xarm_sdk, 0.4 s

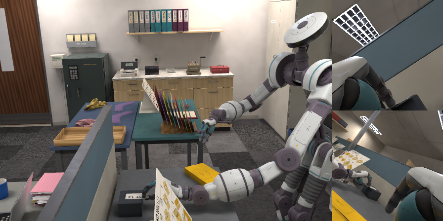R 597 -163 953, 49 41 -77, 59 49 64, 16, tips 22 32 154, 23 84 155, 9 54 92. L 1015 270 879, 87 -16 -47, -46 9 -88, 2, tips 21 -46 153, 30 -68 155, 6 -69 155. Base. Camera 1187 1667 1714, -19 -94 -28, -98 20 -3
right.set_servo_cartesian([597.1, -163.3, 952.9, 140.1, -0.1, 130.0])
right.set_gripper_position(114)
right.move_thumb(21.7, 32.5, 153.8)
right.move_index(22.8, 83.5, 155.0)
right.move_middle(8.9, 54.1, 92.5)
left.set_servo_cartesian([1014.6, 269.8, 879.5, -117.9, 0.3, -100.5])
left.set_gripper_position(16)
left.move_thumb(21.2, -45.8, 152.9)
left.move_index(30.1, -68.3, 155.0)
left.move_middle(5.9, -68.6, 154.7)
base.move(0.0, 0.0, 0.0)

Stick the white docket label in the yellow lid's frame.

right.set_servo_cartesian([597.5, -163.2, 953.0, 140.2, -0.1, 130.0])
right.set_gripper_position(113)
right.move_thumb(21.4, 32.0, 153.6)
right.move_index(22.7, 83.7, 155.1)
right.move_middle(8.9, 54.0, 92.5)
left.set_servo_cartesian([1014.5, 269.9, 879.0, -118.0, 0.3, -100.5])
left.set_gripper_position(0)
left.move_thumb(22.2, -56.8, 149.9)
left.move_index(29.1, -58.3, 152.0)
left.move_middle(5.9, -63.6, 152.8)
base.move(0.1, 0.0, 0.0)
